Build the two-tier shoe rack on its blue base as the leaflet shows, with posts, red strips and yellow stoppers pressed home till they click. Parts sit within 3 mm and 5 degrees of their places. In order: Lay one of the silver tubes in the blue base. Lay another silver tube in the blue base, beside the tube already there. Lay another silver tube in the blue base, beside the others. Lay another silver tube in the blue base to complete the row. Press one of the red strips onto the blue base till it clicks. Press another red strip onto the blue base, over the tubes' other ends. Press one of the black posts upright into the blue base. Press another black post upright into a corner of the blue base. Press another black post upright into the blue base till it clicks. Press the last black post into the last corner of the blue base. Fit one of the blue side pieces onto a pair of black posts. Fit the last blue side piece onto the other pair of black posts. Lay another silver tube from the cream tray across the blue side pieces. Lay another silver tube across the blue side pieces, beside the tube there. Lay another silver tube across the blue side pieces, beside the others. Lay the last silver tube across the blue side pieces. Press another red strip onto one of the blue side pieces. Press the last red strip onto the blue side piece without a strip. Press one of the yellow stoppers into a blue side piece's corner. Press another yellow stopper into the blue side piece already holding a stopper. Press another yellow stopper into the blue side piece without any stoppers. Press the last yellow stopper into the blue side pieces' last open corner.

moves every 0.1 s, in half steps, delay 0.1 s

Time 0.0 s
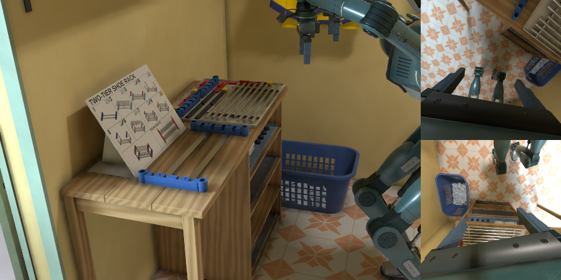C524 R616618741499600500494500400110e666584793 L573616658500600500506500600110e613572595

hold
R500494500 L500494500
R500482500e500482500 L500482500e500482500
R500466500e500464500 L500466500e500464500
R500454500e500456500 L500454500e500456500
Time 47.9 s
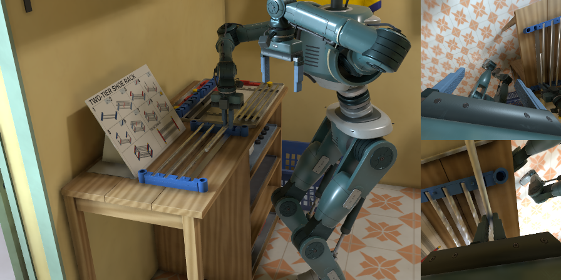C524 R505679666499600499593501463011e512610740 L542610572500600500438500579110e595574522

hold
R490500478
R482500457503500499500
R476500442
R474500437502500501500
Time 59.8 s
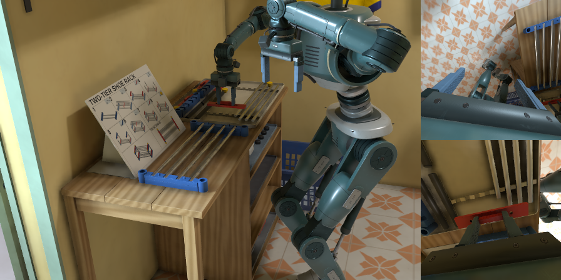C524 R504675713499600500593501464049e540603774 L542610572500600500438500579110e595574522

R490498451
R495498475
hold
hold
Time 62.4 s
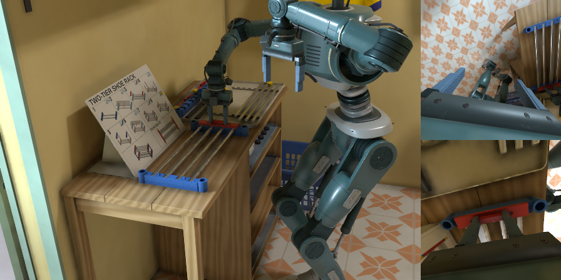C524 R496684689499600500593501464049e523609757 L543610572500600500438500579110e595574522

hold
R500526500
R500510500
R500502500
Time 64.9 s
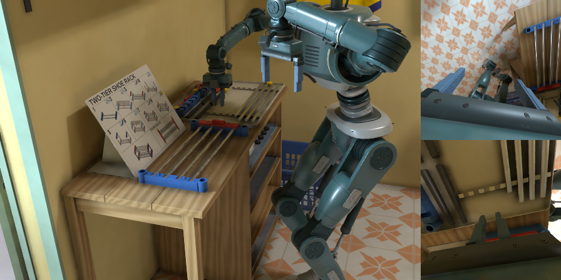C524 R498677725499600500593501464022e550602779 L542610572500600500438500579110e595574522

R504504608
R504506608
R503504606
R503504606
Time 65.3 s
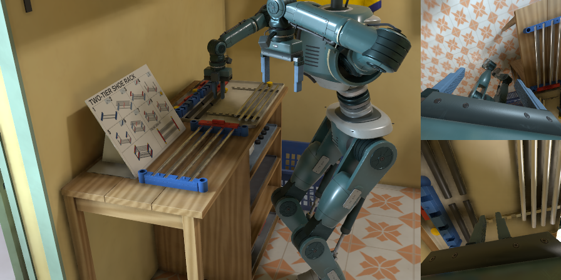C524 R499678749499600500593501464022e563599783 L542610572500600500438500579110e595574522

R504504608
R504504608
R504506606
R504506606
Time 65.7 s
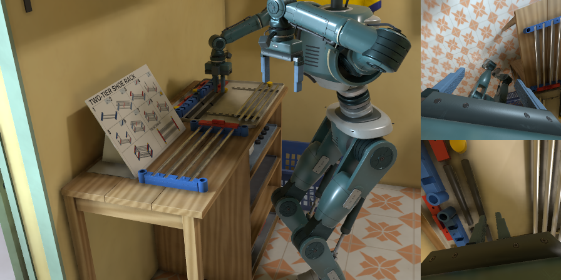C524 R499678773500600500593501464022e570598785 L542610572500600500438500579110e595574522

R504504608e508502500
R504504608e500506500
R504504606e490506499
R504504606
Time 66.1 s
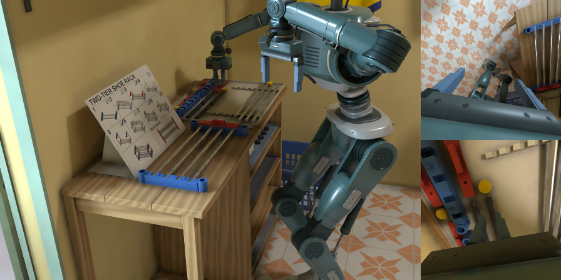C524 R501679797500600500593500464022e570598785 L542610572500600500438500579110e595574522

R503506606
R502504599
R503502576
R502502553e473506494
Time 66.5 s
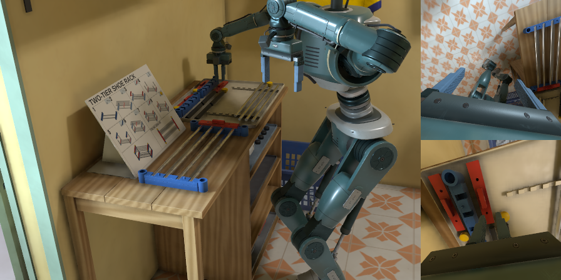C524 R501680819500600500593500464022e562601783 L542610572500600500438500579110e595574522

R500502527e483500495
Re494496498
hold
R500500500499500502500
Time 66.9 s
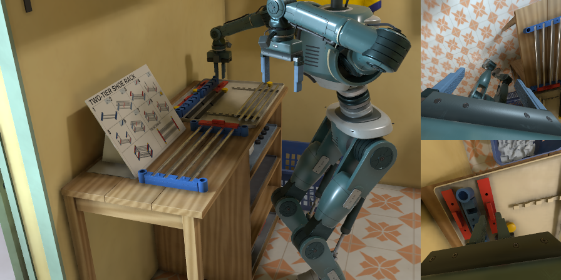C524 R502680824500600500593501464022e560601783 L542610572500600500438500579110e595574522

hold
hold
R498516499
R498530499
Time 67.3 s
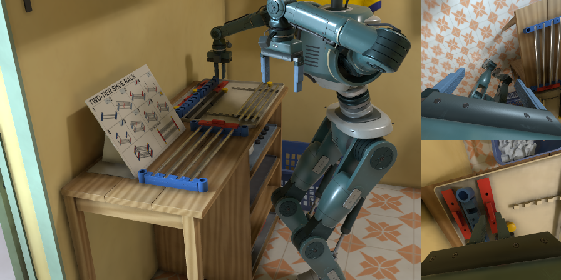C524 R502681824499600500593501464022e559602782 L542610572500600500438500579110e595574522

R498534499
R500532500
R500528500
R500524500
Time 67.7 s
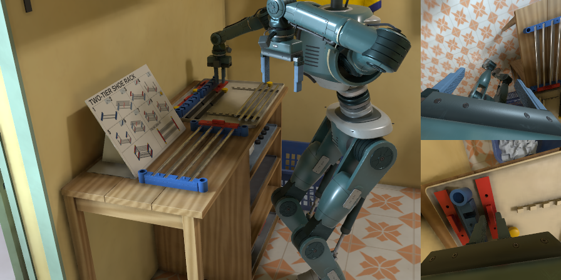C524 R501688824499600500593501464022e556604781 L542610572500600500438500579110e595574522

R500512500
hold
hold
R500500500
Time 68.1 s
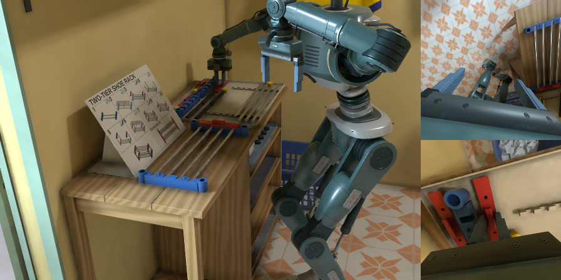C524 R501690824499600500593501464022e555605781 L542610572500600500438500579110e595574522

R500500500500500500478
hold
hold
hold
hold
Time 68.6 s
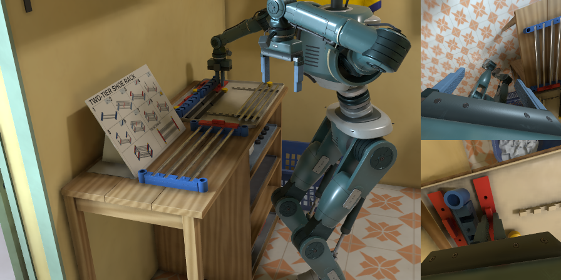C524 R501690824499600500593501464011e555605781 L542610572500600500438500579110e595574522

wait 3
R500482500
R500460500
R500442500
R500434500
